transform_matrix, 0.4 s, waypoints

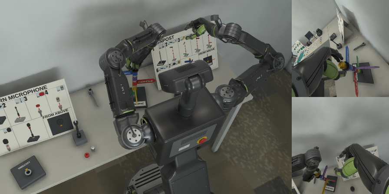R 383 -222 498, 33 70 -64, 90 -43 0, 26, tips 15 18 124, 15 76 126, 6 43 74, -10 40 66, -21 39 60. L 448 9 301, 0 0 -100, 10 -100 0, 36, tips 15 -21 124, 24 -72 125, 6 -72 125, -10 -41 66, -22 -39 60. Base. Camera -491 480 1590, 48 -28 -83, -44 -90 5
right matrix: 0.274 0.905 0.327 0.383 0.576 -0.426 0.697 -0.222 0.770 -0.003 -0.638 0.498; gripper: 0.026; thumb: 0.015 0.018 0.124; index: 0.015 0.076 0.126; middle: 0.006 0.043 0.074; ring: -0.010 0.040 0.066; little: -0.021 0.039 0.060
left matrix: 0.995 0.099 -0.004 0.448 0.099 -0.995 -0.002 0.009 -0.004 0.001 -1.000 0.301; gripper: 0.036; thumb: 0.015 -0.021 0.124; index: 0.024 -0.072 0.125; middle: 0.006 -0.072 0.125; ring: -0.010 -0.041 0.066; little: -0.022 -0.039 0.060
base: 0.000 0.000 0.000

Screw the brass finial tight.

right matrix: 0.273 0.905 0.328 0.381 0.577 -0.426 0.696 -0.223 0.770 -0.001 -0.638 0.498
left matrix: 0.984 0.176 -0.004 0.447 0.176 -0.984 0.000 0.008 -0.004 -0.001 -1.000 0.302; gripper: 0.037; index: 0.023 -0.073 0.125; middle: 0.006 -0.073 0.125; little: -0.021 -0.039 0.060
